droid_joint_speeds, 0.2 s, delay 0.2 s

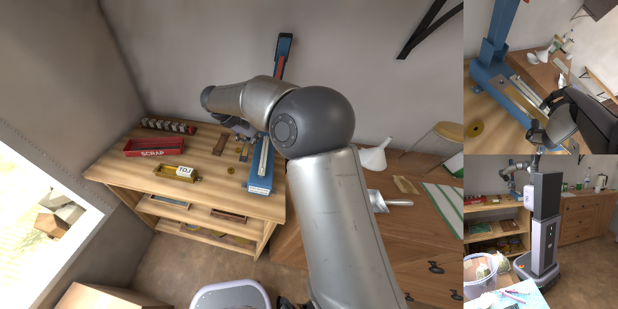R joints 139 -6 22 72 -43 -91 143, 535 -117 916, 14 -7 -99, -34 -94 2, 12, tips 14 21 91, 15 55 91, 5 37 53, -8 36 47. Torso joints 607. Base. Head -7 46. Camera 131 -10 1282, 69 -8 -72, -12 -99 0

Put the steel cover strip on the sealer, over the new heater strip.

[0.21, 0.15, -0.14, 0.40, -0.10, 0.22, 0.01, 1.00, 0.000, 0.000, 0.000, 0.000, 0.000, 0.000, 0.000, 0.000, 0.000, 0.000, 0.000, 0.000, 0.000, 0.000, 0.000, 0.00, 0.00, 0.00]
